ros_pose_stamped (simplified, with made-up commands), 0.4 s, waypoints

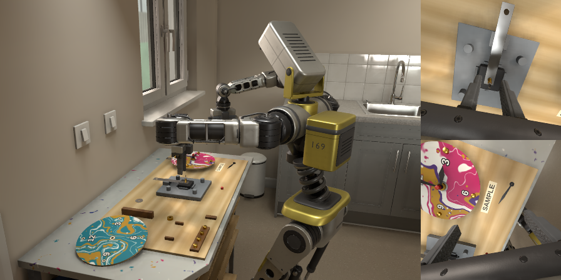R 500 -138 183, -1 0 -100, -56 -83 0, 110. L 469 169 99, 0 1 -100, 43 -90 -1, 32. Base. Camera -477 1103 651, 62 -73 -30, -76 -65 1
right_pose: {position: {x: 0.4998, y: -0.1384, z: 0.1834}, orientation: {x: -0.957, y: 0.291, z: 0.003, w: 0.001}}
right_gripper: {position: 0.1100}
left_pose: {position: {x: 0.4695, y: 0.1692, z: 0.0988}, orientation: {x: -0.975, y: -0.221, z: 0.000, w: 0.003}}
left_gripper: {position: 0.0316}
base: {forward: 0.0000, left: 0.0000, turn_left: 0.000}

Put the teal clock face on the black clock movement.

right_pose: {position: {x: 0.4997, y: -0.1383, z: 0.1882}, orientation: {x: -0.957, y: 0.291, z: 0.003, w: 0.000}}
left_pose: {position: {x: 0.4695, y: 0.1691, z: 0.1036}, orientation: {x: -0.975, y: -0.221, z: 0.000, w: 0.004}}
base: {forward: -0.0001, left: 0.0001, turn_left: 0.000}
